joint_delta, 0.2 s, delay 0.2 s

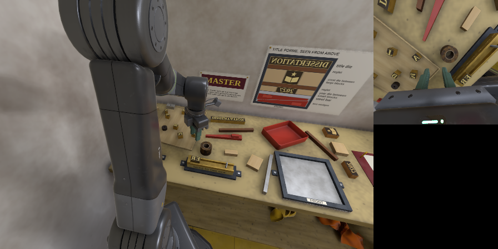R joints 39 24 101 0 55 52, 324 -300 83, 0 0 -100, -100 1 0, 32. Torso joints 378. Camera -96 -39 605, 65 -34 -68, -46 -89 0

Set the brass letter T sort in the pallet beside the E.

R464626337504536069500
